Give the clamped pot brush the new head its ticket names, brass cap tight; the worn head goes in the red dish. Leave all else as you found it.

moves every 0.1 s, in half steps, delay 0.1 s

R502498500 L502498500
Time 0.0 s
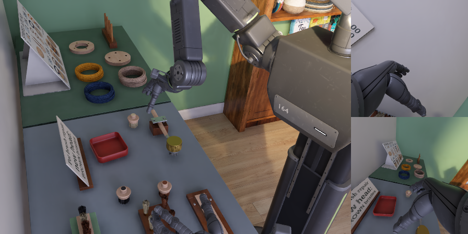C537 R489650467452587492484500599080t513490603i518589604m503590605r489590602l476588586e515558495 L511623349450486585582522552081t513510603i518411604m503411605r489410602l476412586e614667351

R502494500 L502494500
R502482500e498484498 L502482500e498484500
R504472502e498474498 L504472502e498472502
R504470502e496472496 L504470502e498470502
hold
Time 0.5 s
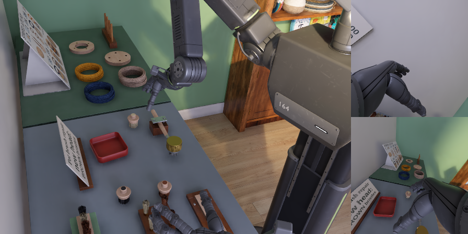C537 R489647467452587492484500599080t513490603i518589604m503590605r489590602l476588586e515554495 L511620349450486585582522552081t513510603i518411604m503411605r489410602l476412586e614664351

hold
hold
hold
R502498500 B499496497
B495487489
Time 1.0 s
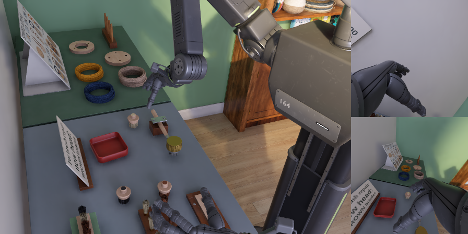C537 R489646468452587492484500599080t513490603i518589604m503590605r489590602l476588586e515553496 L510619349450486585582522552081t513510603i518411604m503411605r489410602l476412586e614663352

B489474478
B484462468
B480453460
B477447455
B476445453
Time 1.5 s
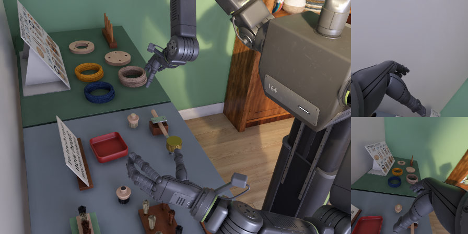C537 R487646507451587498497500600080t513490603i518589604m503590605r489590602l476588586e517553531 L494619387461486591588522541081t513510603i518411604m503411605r489410602l476412586e597663375

B476445453
B478449456
L505498494 B481456462
B485465470
B490476479
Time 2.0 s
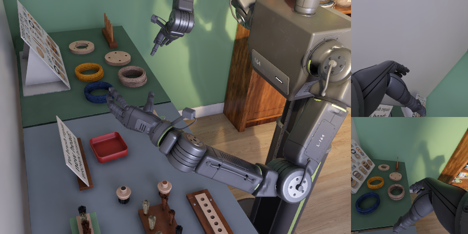C537 R491646554451587505512501599080t513490603i518589604m503590605r489590602l476588586e525553572 L480618435475486596594522527081t513510603i518411604m503411605r489410602l476412586e580663407

B495489490
hold
hold
hold
hold
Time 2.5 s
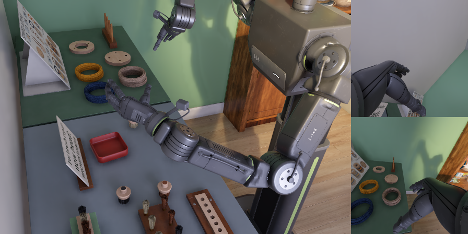C537 R493646557452587507514500599080t513490603i518589604m503590605r489590602l476588586e526553577 L479619437477485596594522526081t513510603i518411604m503411605r489410602l476412586e578663410

hold
hold
hold
hold
hold
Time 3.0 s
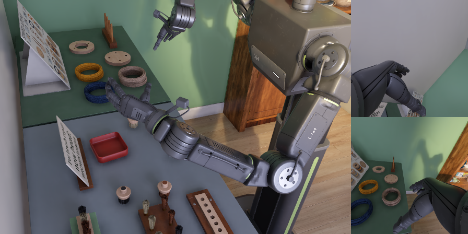C537 R493646558452587507514500599080t513490603i518589604m503590605r489590602l476588586e526553577 L479619439477486596594522526081t513510603i518411604m503411605r489410602l476412586e578663410

Lm500503500
Li498500500m500520498r500513501l500504502
Li496500500m501543483r500537494l502524506
Li496500500m502547463r502553471l505549493
Li497500500m501531463r502542456l506550470
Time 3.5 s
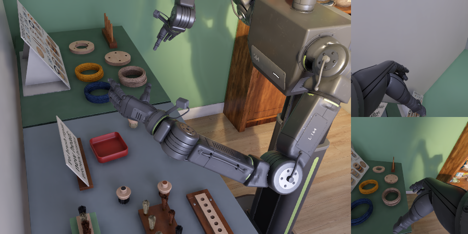C537 R493646558452587507514500599080t513490603i518589604m503590605r489590602l476588586e526553577 L479619439477486596594522526066t513510603i514411604m504452590r489446596l478437591e578663410

Lm501512476l504531460
hold
Lm500501495l500500489
L504500500t500499500i500501500r500500496l500499496
L515512489495492491500t500493501i500506501
